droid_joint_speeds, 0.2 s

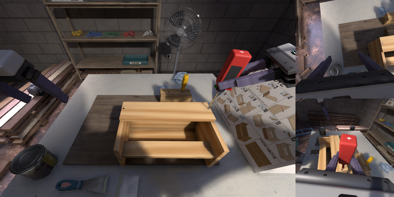R joints 110 82 -95 106 -42 63 -52, 455 -239 328, 29 78 -55, 94 -33 2, 42. L joints 113 75 -83 123 -84 97 -132, 411 326 291, 34 0 -94, 0 -100 0, 112. Torso joints 316. Base. Head 0 43. Camera 150 1 531, 73 0 -68, 0 -100 0

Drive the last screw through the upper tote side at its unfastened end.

[0.00, 0.00, 0.00, 0.01, 0.00, -0.01, 0.00, 0.75, 0.00, 0.00, 0.00, 0.00, 0.00, 0.00, 0.00, 0.13, 0.000, 0.000, 0.000, 0.00, 0.00, 0.00]
